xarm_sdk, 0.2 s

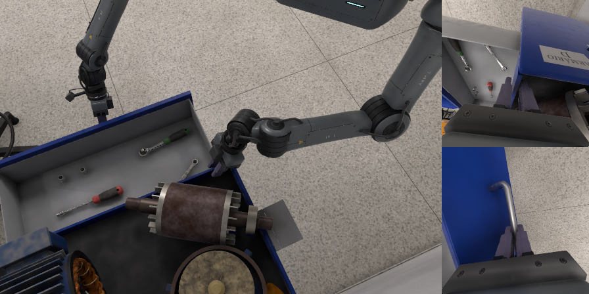R 388 -605 701, 46 19 -87, -59 -66 -46, 12. L 421 -141 849, 32 -29 -90, 67 74 0, 19. Base. Camera 771 81 1839, -38 -22 -90, -42 91 -4
right.set_servo_cartesian([387.7, -605.1, 700.8, -152.0, -11.3, -47.7])
right.set_gripper_position(106)
left.set_servo_cartesian([420.7, -141.0, 849.1, -180.0, 25.2, 137.7])
left.set_gripper_position(172)
base.move(0.0, 0.0, 0.0)

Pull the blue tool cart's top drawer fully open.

right.set_servo_cartesian([387.5, -605.8, 700.8, -152.1, -11.3, -47.7])
right.set_gripper_position(268)
left.set_servo_cartesian([420.5, -141.2, 849.0, -180.0, 25.2, 137.8])
left.set_gripper_position(325)
base.move(0.0, -0.1, 0.0)
